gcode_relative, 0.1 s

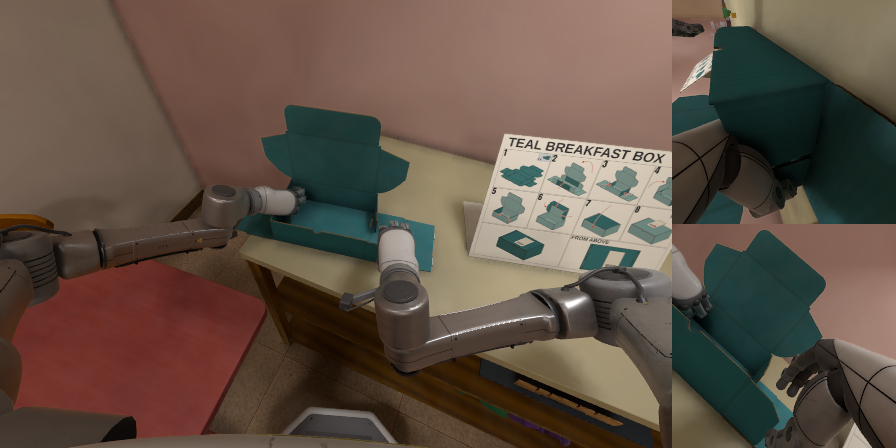R 489 -82 103, 43 -9 -90, 90 -1 44, 47, tips 13 19 134, 25 82 135, 6 83 135, -12 83 131. L 703 176 30, 84 -2 -55, 7 99 8, 0, tips 18 -44 132, 23 -58 135, 5 -59 134, -12 -59 130. Base. Head 4 52. Camera 126 4 663, 61 4 -79, 7 -100 0

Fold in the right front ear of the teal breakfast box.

T1 G91 G1 X-12.2 Y-2.1 Z-4.6 A1.1 B0.0 C-2.0 S47.9
T2 G91 G1 X0.0 Y0.3 Z-0.1
